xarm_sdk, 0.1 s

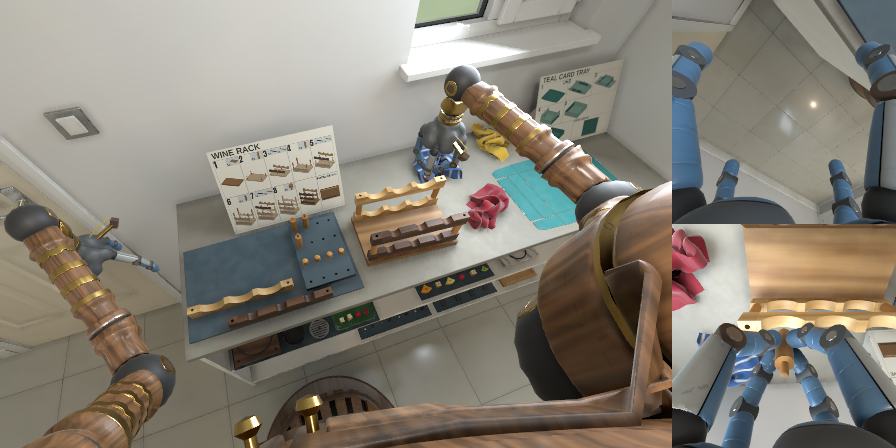R 668 -520 235, -1 1 -100, 74 68 0, 14, tips 0 -17 177, 17 0 178, 0 17 178, -17 0 178. L 638 479 125, 0 0 -100, 0 -100 0, 195, tips 0 110 179, 110 0 179, 0 -110 179, -110 0 179. Base. Head -18 56. Camera 105 -23 941, 53 -17 -83, -30 -95 0
right.set_servo_cartesian([668.2, -519.9, 234.8, 180.0, -0.8, 132.6])
right.set_gripper_position(62)
right.move_thumb(0.0, -16.9, 177.5)
right.move_index(17.4, -0.3, 177.8)
right.move_middle(0.4, 17.1, 177.8)
right.move_ring(-16.7, -0.1, 177.6)
left.set_servo_cartesian([637.8, 478.8, 124.8, -179.9, 0.1, 0.0])
left.set_gripper_position(850)
left.move_thumb(0.0, 109.8, 178.8)
left.move_index(109.7, 0.0, 178.9)
left.move_middle(0.0, -109.7, 178.8)
left.move_ring(-109.8, 0.0, 178.8)
base.move(0.0, 0.0, 0.0)
head.move(-17.6, 56.1)

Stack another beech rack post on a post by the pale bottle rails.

right.set_servo_cartesian([670.8, -563.8, 233.5, 180.2, -0.3, 132.5])
right.set_gripper_position(2)
right.move_thumb(0.0, -1.1, 167.7)
right.move_index(-7.6, 0.7, 161.8)
right.move_middle(-0.5, -7.9, 161.8)
right.move_ring(7.3, -0.9, 162.6)
left.set_servo_cartesian([637.9, 478.8, 125.0, -179.9, 0.1, 0.0])
base.move(-0.1, 0.0, 0.0)
